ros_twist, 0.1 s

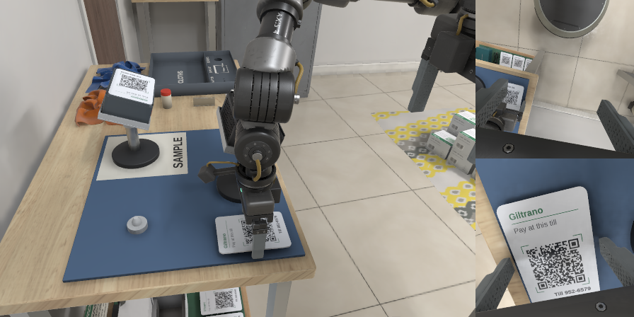R 522 -183 30, 0 0 -100, -4 -100 0, 105. L 313 -53 323, 0 0 -100, 0 100 0, 110. Base. Camera 641 269 546, -15 -79 -60, -98 18 2

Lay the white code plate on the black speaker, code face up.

right_twist: {linear: {x: 0.000, y: 0.000, z: 0.000}, angular: {x: 0.00, y: 0.00, z: 0.00}}
right_gripper: {position: 0.102}
left_twist: {linear: {x: 0.000, y: 0.000, z: 0.000}, angular: {x: 0.00, y: 0.00, z: 0.00}}
left_gripper: {position: 0.110}
cmd_vel: {linear: {x: 0.000, y: 0.000}, angular: {z: 0.00}}
